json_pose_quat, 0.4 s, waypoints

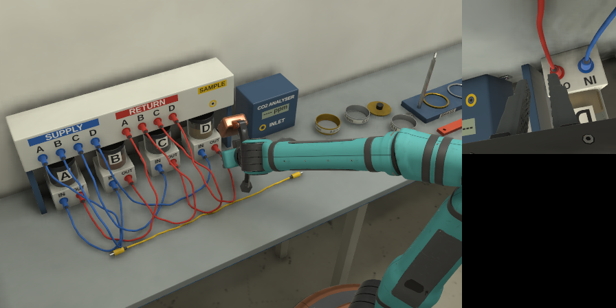R 551 225 69, 78 -1 -63, 1 100 0, 21. Camera -466 633 1056, 69 -27 -67, -36 -93 1
{"arm": {"position": [0.551, 0.225, 0.069], "rotation": [0.430, 0.007, 0.903, -0.001], "gripper": 0.021}}

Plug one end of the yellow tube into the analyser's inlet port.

{"arm": {"position": [0.519, 0.184, 0.071], "rotation": [0.362, 0.221, 0.901, -0.088]}}
